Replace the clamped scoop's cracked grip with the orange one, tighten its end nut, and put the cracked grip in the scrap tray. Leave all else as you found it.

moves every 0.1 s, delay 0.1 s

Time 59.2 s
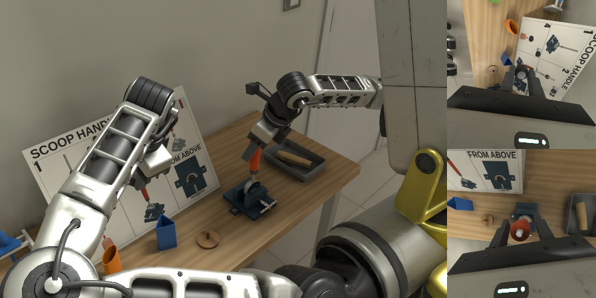C537 R519649441464591522551499586050e604616453 L460625389473592528439461569026e459589304

R527478486500501500540 L511499509499500498500
R530480492499502500540 L520499517497499497500
R531485502499504499540 L529499525496498496500
R536490516499508499524 L535499531496497495500
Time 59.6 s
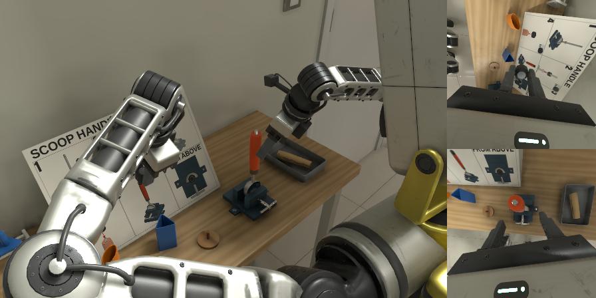C537 R529641436464590523553499585086e611613454 L465624392475593526438464570026e460586310

R542491526500511499500 L538499533496497495500
R547492531500513500500 L539498533495497494500
R548492532499514500500 L539498533495497494500e518483546
R548492533499514499500 L539498533496498494500
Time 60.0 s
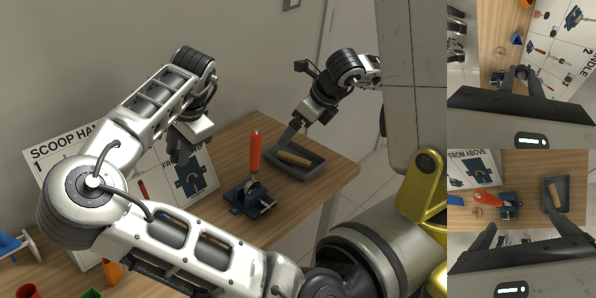C537 R546637446468591527564499576110e627612454 L480624406481597518432474569026e464577329

R548492533499514499500 L539498533496498495500
R547492532500513499500 L539498533496497495500
R543493529500512499500 L539498534496497494500
R532495521500509500500 L539498534496498494500
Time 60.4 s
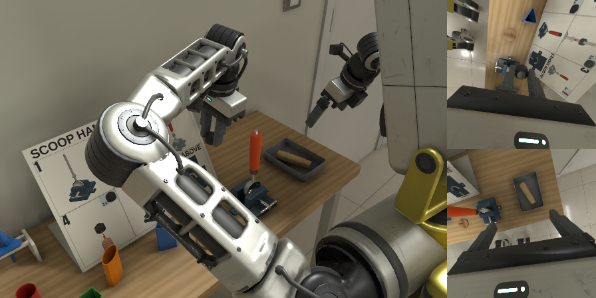C537 R567634460475591532579500562110e647612450 L497623420488599510428484567026e474573349

R520497513500506500500 L538498533495498494500
R510498507 L536498531496497495500
R503499503500501499500 L532499528497497496500
L523499519498498497500
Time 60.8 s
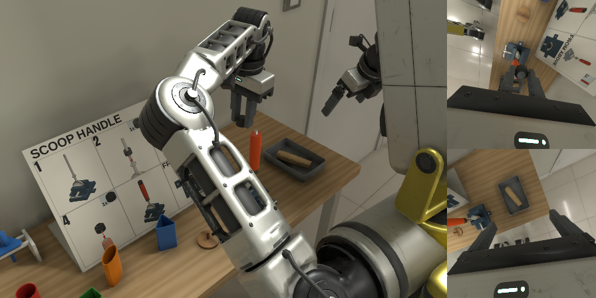C537 R577632466478591534584500554110e654612446 L514622434497600503424496565026e487574366

L513500511499499498500
L506500506500500499500
L503499503
hold
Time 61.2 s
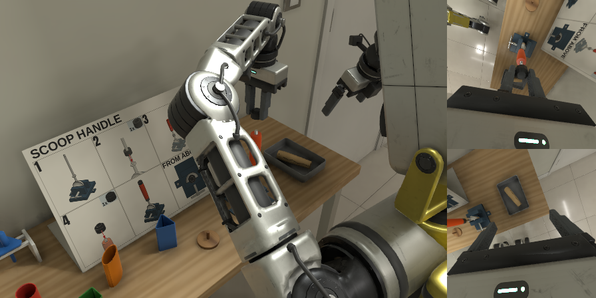C537 R577632466479592534584500554110e654612446 L521622440500600501423500564026e494576373

hold
L500500500
hold
hold
L500500500499500499500
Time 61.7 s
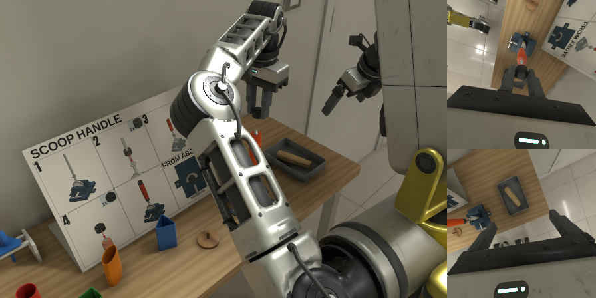C537 R577632466479591534584500554110e654612446 L521622440500600501423499564026e495576373

hold
L500500500500500500500
hold
hold
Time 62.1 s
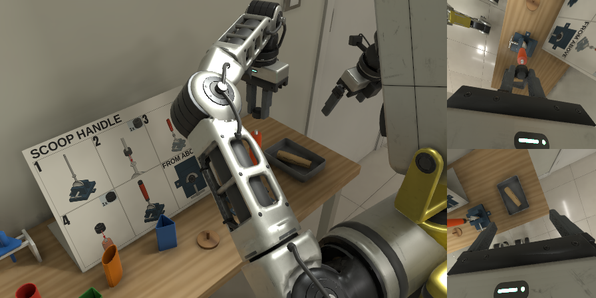C537 R577632466479591534584500554110e654612446 L521622440500600500423500564026e495576374

L499504500
L500509500
L500517500
L500521501
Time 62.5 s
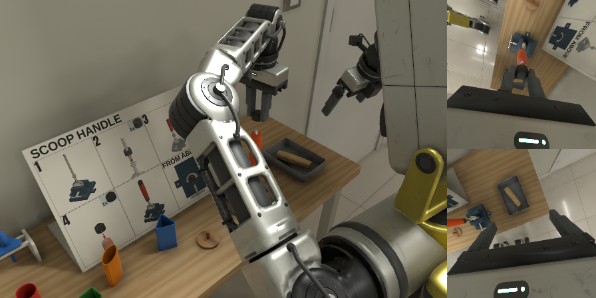C537 R577632466479591534584500554110e654612446 L521624440500600500423500564026e494577374

L500518501
L500512501
L500507500
L499505500
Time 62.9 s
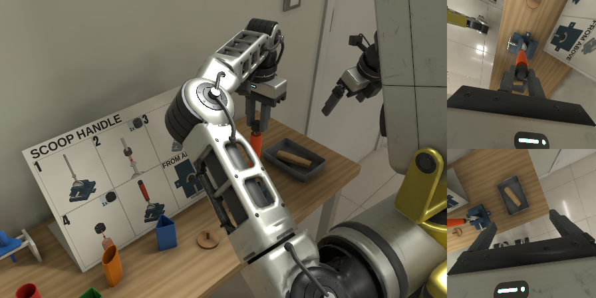C537 R577632466479591534584500554110e654612446 L521631441500600500423500564026e493580374

L499504500
L500504500
L500505500
L500504500500504500500
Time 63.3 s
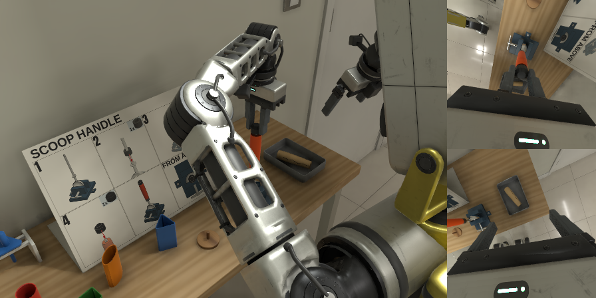C537 R577632466479591534584500554110e654612446 L521633441500600500423500564026e492580374

L500503500500523500500
L500503500500544500500
L501503500500554500500
L501503500500556500500
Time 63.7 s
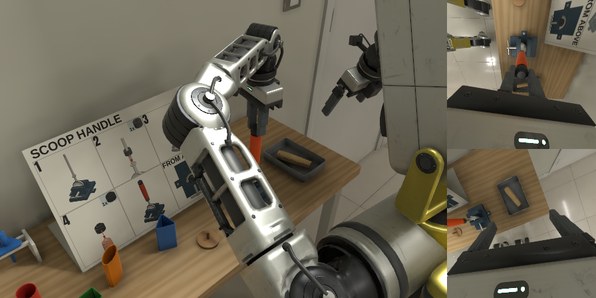C537 R577632466479591534584500554110e654612446 L521633441500600500456500590026e491582375

L500503500500557500500
L500503499500557500500
L500503499500557500500
L500503499500557500500
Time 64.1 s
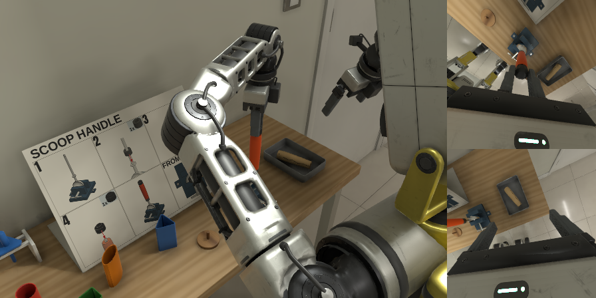C537 R577632466479591534584500554110e654612446 L521633441500600500536500593026e490585376

L500503499500557500500
L500503499500557500500
L500503499500557500500
L499503499499557500500
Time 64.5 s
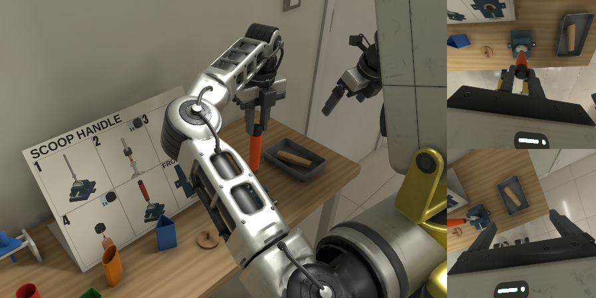C537 R577632466479591534584500554110e654612446 L521633440500600501593500537026e489588376

L499503499499557500500
L499503499499557500500e499504501
L499503499499557500500
L499503499499557500500
